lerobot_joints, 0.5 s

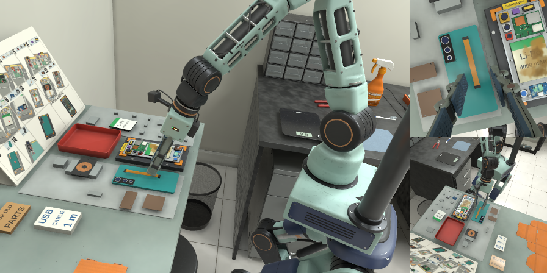R joints 18 23 57 123 -48 32 52, 446 234 873, 32 12 -94, 36 -93 0, 42. Torso joints 254. Base. Camera 51 847 1444, 33 -77 -55, -88 -46 11
{"j1.pos": 18.1, "j2.pos": 23.1, "j3.pos": 57.3, "j4.pos": 123.3, "j5.pos": -48.3, "j6.pos": 32.3, "j7.pos": 52.0, "grip.pos": 31, "t1.pos": 253.6, "forward.pos": 0.0, "left.pos": 0.0, "turn_left.pos": 0.0}

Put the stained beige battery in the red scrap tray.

{"j1.pos": 33.3, "j2.pos": 23.6, "j3.pos": 61.9, "j4.pos": 122.9, "j5.pos": -44.0, "j6.pos": 31.8, "j7.pos": 37.4, "grip.pos": 46, "t1.pos": 254.3, "forward.pos": -0.2, "left.pos": 0.0, "turn_left.pos": 0.0}
